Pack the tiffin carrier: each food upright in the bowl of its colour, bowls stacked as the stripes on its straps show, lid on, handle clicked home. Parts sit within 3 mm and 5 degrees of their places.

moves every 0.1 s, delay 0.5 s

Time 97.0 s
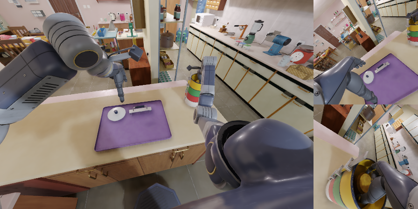C547 R582617416517599497517500599051t515500624i515589625m506544567r490541560l478541554e557601323 L466566333505600506513505401096t515512623i521394624m504394625r487393622l472396602e401548274

R494465469t500502500i500497500m500500501r500499503l500500501
R486480460500498499500t500511500i500489500
R476495458501495499500t500512500i500487500
R464507467501491498500t500511500i500494500r500500501
R454514481502487497500t500503500i500496500
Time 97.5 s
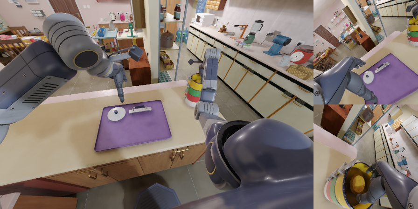C547 R582603415517599497517500599049t514503624i515590625m506544573r490541563l479539559e558594327 L466566333505600506513505401096t515512623i521394624m504394625r487393622l472396602e401548274

R449517489502485497500t500502500
R448517491502484497500t501499500
R449517491502484497500t501504500i501494500m500500498r500500498l500500499
R450517491503485497500t501500500i501500500m500500501r500499500l501500500
R451516490503485497500t500501500m500500501r500500501e491515485
